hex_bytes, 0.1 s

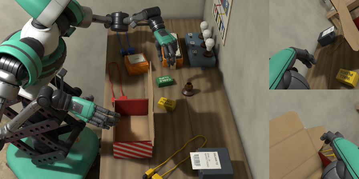R -104 953 999, 70 50 51, 64 -12 -76, 96, tips 15 -36 106, 21 130 107, 4 130 108, -13 131 104, -31 125 84. L 132 978 1309, 16 93 -34, -40 37 84, 69, tips 15 -5 124, 24 -89 125, 7 -89 125, -10 -40 66, -22 -39 60. Base. Camera 1155, 0 66 75, 100 0 0

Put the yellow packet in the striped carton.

80080080080080080000080080080080080080080080080080080080080080080081E7C58737D37DD8E34CE800800800800800800800800800800800800800800800800800800
